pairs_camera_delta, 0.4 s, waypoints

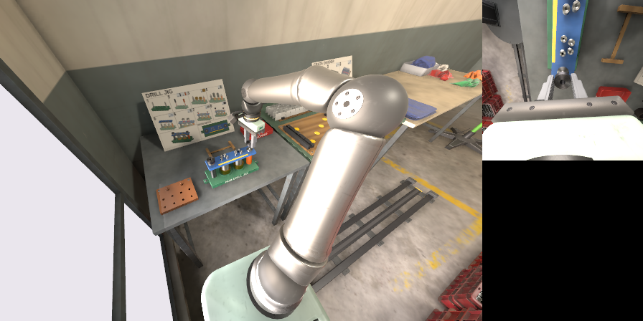R 39 -79 704, 0 69 72, -61 -57 55, 33. Base. Head -22 46. Camera 599, 0 -69 -72

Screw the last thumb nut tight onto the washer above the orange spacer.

position x=+0 y=+4 z=+4 rotation rx=+0.0 ry=+0.1 rz=+0.0 grip=-13 | base forward=+0 left=+0 turn_left=+0.0 | head pan=+0.1 tilt=+0.0
